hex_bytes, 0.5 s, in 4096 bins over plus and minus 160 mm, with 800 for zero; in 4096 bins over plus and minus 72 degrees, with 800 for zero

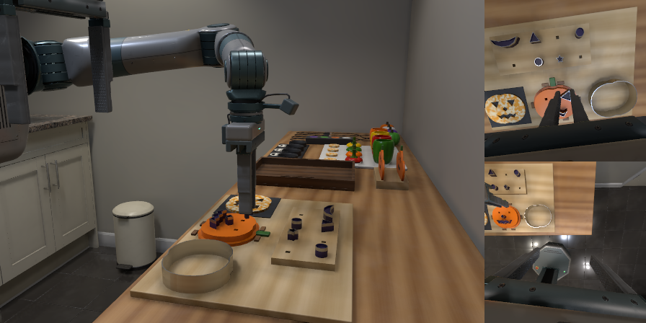R -231 49 542, 0 100 0, -40 0 -92, 128. L 8 262 774, 0 100 0, -23 0 -97, 23. Base. Camera 352, 0 22 98, 100 1 0

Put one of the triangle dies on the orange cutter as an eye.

8027FF8018008008000007417AB8EC7FE802A71FFF800800800
